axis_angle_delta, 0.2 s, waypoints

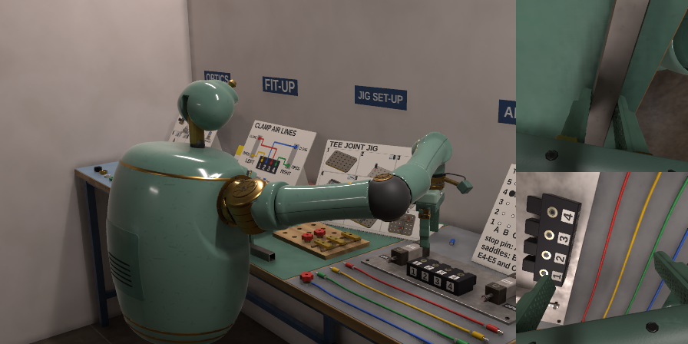R 480 -424 172, 0 -1 -100, -89 -45 1, 110. L 338 153 17, 0 -1 -100, -100 -5 0, 25. Base. Camera -697 -1320 707, 58 78 -25, 80 -60 -4

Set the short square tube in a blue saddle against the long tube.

right position: 0.0 0.0 0.0
left position: 0.0 0.0 0.5; gripper: 0.1
